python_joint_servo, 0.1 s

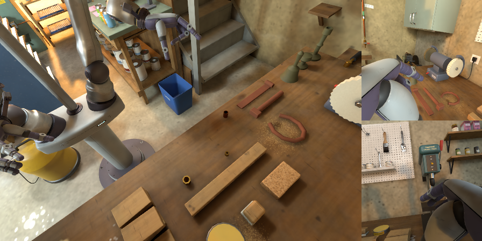R joints -45 4 146 41 -58 4, 424 -68 219, 66 56 -50, 74 -40 54, 106, tips 16 -12 136, 28 115 137, 5 116 138, -18 116 134. L joints 20 -16 110 109 -24 -71, 421 480 278, 74 -1 -67, -20 -96 -20, 72, tips 17 12 136, 28 -114 137, 6 -38 100, -11 -34 97. Camera 888 171 611, -53 27 -80, 60 79 -12
right.servo_j([-0.779, 0.067, 2.552, 0.724, -1.017, 0.062])
right.gripper.move(0.106)
right.move_thumb(0.016, -0.012, 0.136)
right.move_index(0.028, 0.115, 0.137)
right.move_middle(0.005, 0.116, 0.138)
right.move_ring(-0.018, 0.116, 0.134)
left.servo_j([0.352, -0.280, 1.915, 1.910, -0.426, -1.233])
left.gripper.move(0.072)
left.move_thumb(0.017, 0.012, 0.136)
left.move_index(0.028, -0.114, 0.137)
left.move_middle(0.006, -0.038, 0.100)
left.move_ring(-0.011, -0.034, 0.097)

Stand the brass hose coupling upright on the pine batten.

left.gripper.move(0.071)
left.move_index(0.028, -0.113, 0.137)
left.move_middle(0.005, -0.036, 0.098)
left.move_ring(-0.011, -0.031, 0.088)
